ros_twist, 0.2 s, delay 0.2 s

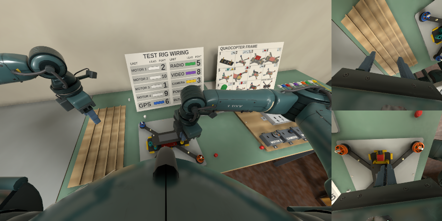R 336 -73 66, 0 0 -100, -92 -40 0, 5. L 377 286 149, 1 0 -100, -58 -81 -1, 62. Base. Head 0 48. Camera 108 0 479, 67 0 -74, 0 -100 0

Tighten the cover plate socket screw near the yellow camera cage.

right_twist: {linear: {x: 0.000, y: 0.000, z: 0.000}, angular: {x: 0.02, y: 0.00, z: -2.25}}
right_gripper: {position: 0.000}
left_twist: {linear: {x: 0.000, y: 0.000, z: 0.000}, angular: {x: 0.00, y: 0.00, z: 0.00}}
left_gripper: {position: 0.062}
cmd_vel: {linear: {x: 0.000, y: 0.000}, angular: {z: 0.00}}
head: {pan: 0.00, tilt: 0.00}
